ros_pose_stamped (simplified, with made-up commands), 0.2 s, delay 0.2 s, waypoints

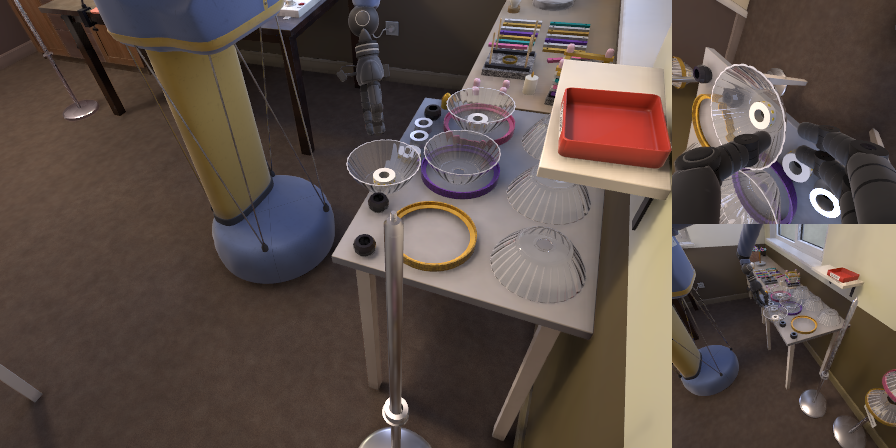R 610 -100 842, 32 -42 -85, -49 70 -52, 29, tips 0 -27 176, 15 25 178, -15 25 178. Base. Camera 1082 -972 1500, -42 56 -71, 85 51 -10
pose: {position: {x: 0.6104, y: -0.0996, z: 0.8419}, orientation: {x: -0.291, y: 0.917, z: -0.256, w: 0.091}}
gripper: {position: 0.0292}
thumb: {thumb_x: 0.0000, thumb_y: -0.0267, thumb_z: 0.1764}
index: {index_x: 0.0152, index_y: 0.0251, index_z: 0.1778}
middle: {middle_x: -0.0152, middle_y: 0.0250, middle_z: 0.1780}
base: {forward: 0.0000, left: 0.0000, turn_left: 0.000}

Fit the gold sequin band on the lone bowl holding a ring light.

pose: {position: {x: 0.6400, y: -0.1101, z: 0.8741}, orientation: {x: -0.241, y: 0.940, z: -0.232, w: 0.069}}
gripper: {position: 0.0296}
thumb: {thumb_x: 0.0000, thumb_y: -0.0270, thumb_z: 0.1763}
index: {index_x: 0.0152, index_y: 0.0245, index_z: 0.1777}
middle: {middle_x: -0.0152, middle_y: 0.0249, middle_z: 0.1779}
base: {forward: -0.0005, left: 0.0005, turn_left: 0.000}
